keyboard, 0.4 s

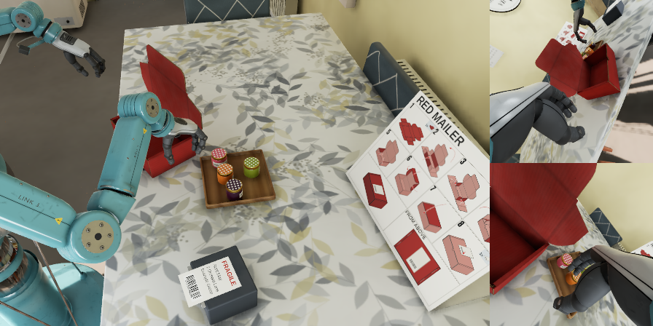R -165 706 728, -5 100 -4, 76 6 65, 59, tips 15 9 124, 21 84 126, 4 84 125. L -484 669 1056, 17 98 13, -97 14 21, 30, tips 15 -24 124, 21 -69 125, 4 -69 125. Base. Camera 831, -1 71 70, 100 1 0

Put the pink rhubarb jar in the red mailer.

R> d58 f21 w54 e8 x1
